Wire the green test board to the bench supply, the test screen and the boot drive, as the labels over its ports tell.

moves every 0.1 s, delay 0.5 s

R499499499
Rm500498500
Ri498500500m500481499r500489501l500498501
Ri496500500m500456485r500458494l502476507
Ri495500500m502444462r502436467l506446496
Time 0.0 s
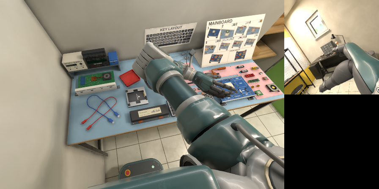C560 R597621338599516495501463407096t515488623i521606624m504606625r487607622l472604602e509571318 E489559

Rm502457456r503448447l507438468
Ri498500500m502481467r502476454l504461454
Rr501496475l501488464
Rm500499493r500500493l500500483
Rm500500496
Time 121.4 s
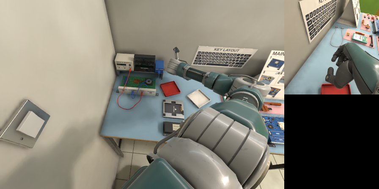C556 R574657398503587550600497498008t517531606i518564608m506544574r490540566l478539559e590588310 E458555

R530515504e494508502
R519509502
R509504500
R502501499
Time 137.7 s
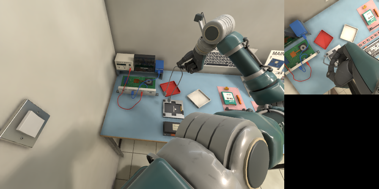C556 R542606358430571496567567532000t518539607i519551609m506545563r490543556l478542551e603585289 E458555

R475511480496498502500
R477512483497498502500
R479514485498498501500
R480517486
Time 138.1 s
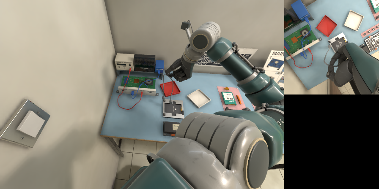C556 R526609346427567488562573531000t518539607i519551609m506545563r490543556l478542551e603585291 E458555

R481520488499499501500
R481523489e499495506
R482525490501500499500
R481526489501501499500
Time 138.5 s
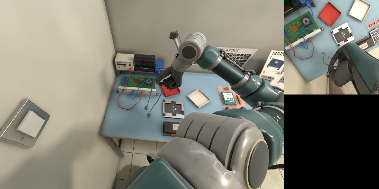C556 R517613339426565483559575530000t518539607i519551609m506545563r490543556l478542551e602585292 E458555

R479527489502502499500
R477529489502503499500
R475529488503503499500
R476529488503503499500e484511518
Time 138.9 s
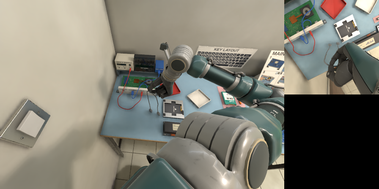C556 R509623334426565482558576529000t518539607i519551609m506545563r490543556l478542551e602583295 E458555

R477528489504503498500e480545499
R475529487504504497500e474562490
R473530485505504496500e467566483
R471531485506504495500e461569472
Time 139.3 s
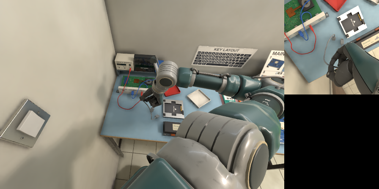C556 R501635330426566486561574530000t518539607i519551609m506545563r490543556l478542551e599579303 E458555

R471532486507504493500e458560472
R472531486508504492500e458545479
R472530487508504492500e458538477
R474528488508504492500e458536470
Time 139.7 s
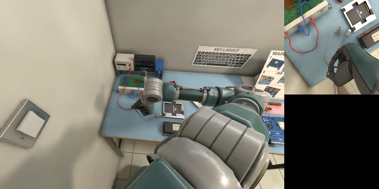C556 R489649324429570494565569531000t518538607i519551609m506545563r490543556l478542551e586601304 E458555

R476525488508504492500e460532466
R480522489508503492500e464524468
R483518491507503493500e470517473
R486515492505503495500e475512476
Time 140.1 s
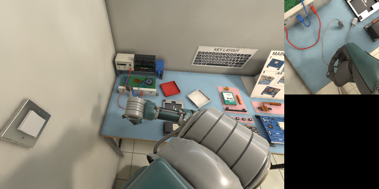C556 R479661320435576504572560534000t518538607i519551609m506545563r490543556l478542551e573619296 E458555

R488512493504502496500e479510478
R491509495503501497500e484507481
R494506496502501498500e489504486
R497503498e494502492
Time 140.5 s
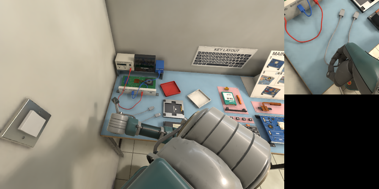C555 R469671316445582516580547537000t518538607i519551609m506545563r490543556l478542551e556632283 E458555

R499501498501500499500
hold
hold
hold
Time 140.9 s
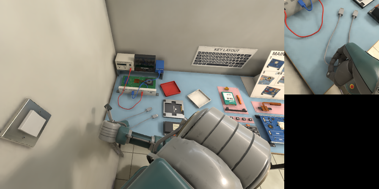C555 R465676314450584521583541537000t518538607i519551609m506545563r490543556l478542551e546637273 E458555

Rt500506496i501494495m500499502r500500501l500500501
Rt500500498i500502498m500498504r500499504l501499504
Rt499494499i499509499m500497508r500498509l501498507
Rt500493500i499511499m500499506r500498505l500498504
